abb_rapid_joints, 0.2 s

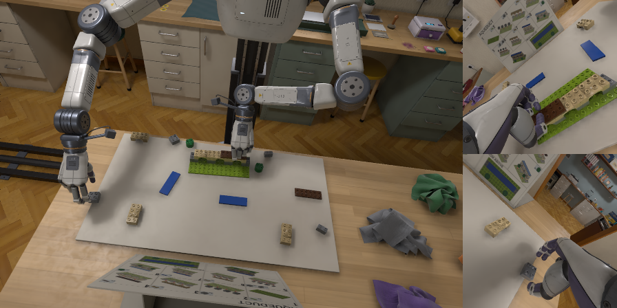R joints 45 55 -65 61 79 -30 -8, 618 -464 66, 0 0 -100, 99 14 0, 56, tips 15 11 124, 24 82 126, 6 82 125, -10 40 66, -22 39 59. L joints 60 14 -112 106 17 -86 112, 404 -20 66, -1 0 -100, -100 -4 1, 0, tips 18 -36 105, 19 -59 107, 6 -43 70, -9 -40 61, -21 -39 55. Torso joints 856. Base. Camera 1040 -44 851, -63 1 -78, -9 99 9
T_ROB_R: MoveAbsJ [44.7,54.6,-64.6,60.8,78.8,-30.0,-7.5], vmax, fine, tool0;
T_ROB_R: g_MoveTo 55.8;
T_ROB_R: Set_thumb [15.1,11.1,124.3];
T_ROB_R: Set_index [23.7,81.8,125.5];
T_ROB_R: Set_middle [6.0,82.0,125.0];
T_ROB_R: Set_ring [-9.7,40.1,66.0];
T_ROB_R: Set_little [-21.6,39.1,59.1];
T_ROB_L: MoveAbsJ [60.2,14.1,-111.8,106.1,17.4,-85.8,112.0], vmax, fine, tool0;
T_ROB_L: g_MoveTo 0.0;
T_ROB_L: Set_thumb [17.6,-36.4,105.3];
T_ROB_L: Set_index [18.6,-58.6,106.9];
T_ROB_L: Set_middle [6.5,-42.9,69.6];
T_ROB_L: Set_ring [-9.3,-39.7,61.5];
T_ROB_L: Set_little [-21.1,-38.8,55.3];
Set_torso [855.7];
Set_base [0.0,0.0,0.0];

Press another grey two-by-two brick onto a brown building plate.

T_ROB_R: MoveAbsJ [44.6,54.7,-64.6,60.8,78.8,-29.9,-7.5], vmax, fine, tool0;
T_ROB_R: g_MoveTo 56.3;
T_ROB_R: Set_thumb [15.2,10.4,124.4];
T_ROB_R: Set_index [23.7,82.3,125.5];
T_ROB_R: Set_middle [6.0,82.5,124.9];
T_ROB_R: Set_ring [-9.7,40.1,66.1];
T_ROB_R: Set_little [-21.2,38.5,58.3];
T_ROB_L: MoveAbsJ [60.1,14.0,-111.8,106.1,17.3,-85.8,112.1], vmax, fine, tool0;
T_ROB_L: g_MoveTo 4.2;
T_ROB_L: Set_thumb [17.2,-33.1,106.7];
T_ROB_L: Set_index [18.2,-61.2,108.3];
T_ROB_L: Set_middle [6.4,-43.4,73.0];
T_ROB_L: Set_ring [-9.9,-40.0,63.9];
T_ROB_L: Set_little [-21.0,-38.6,57.8];
Set_base [0.0,-0.1,0.0];
